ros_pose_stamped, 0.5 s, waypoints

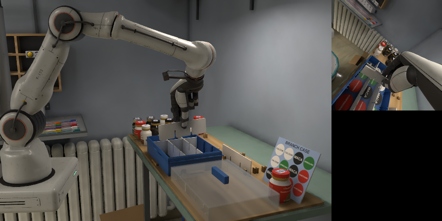R 591 134 156, 6 6 -100, -28 96 4, 0, tips 21 56 176, 33 77 178, 9 78 178, -14 58 88, -31 57 80. Base. Camera 492 -1003 446, 3 98 -21, 100 -3 -1
pose: {position: {x: 0.5912, y: 0.1340, z: 0.1560}, orientation: {x: -0.141, y: 0.989, z: 0.027, w: 0.035}}
gripper: {position: 0.0003}
thumb: {thumb_x: 0.0214, thumb_y: 0.0561, thumb_z: 0.1762}
index: {index_x: 0.0335, index_y: 0.0772, index_z: 0.1780}
middle: {middle_x: 0.0090, middle_y: 0.0782, middle_z: 0.1777}
ring: {ring_x: -0.0142, ring_y: 0.0576, ring_z: 0.0884}
little: {little_x: -0.0307, little_y: 0.0568, little_z: 0.0799}
base: {forward: 0.0000, left: 0.0000, turn_left: 0.000}

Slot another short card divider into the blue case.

pose: {position: {x: 0.5872, y: 0.1361, z: 0.1500}, orientation: {x: -0.142, y: 0.989, z: 0.027, w: 0.029}}
gripper: {position: 0.0000}
thumb: {thumb_x: 0.0213, thumb_y: 0.0581, thumb_z: 0.1759}
index: {index_x: 0.0331, index_y: 0.0757, index_z: 0.1775}
middle: {middle_x: 0.0089, middle_y: 0.0772, middle_z: 0.1773}
ring: {ring_x: -0.0144, ring_y: 0.0580, ring_z: 0.0889}
little: {little_x: -0.0298, little_y: 0.0566, little_z: 0.0806}
base: {forward: -0.0004, left: -0.0001, turn_left: 0.000}
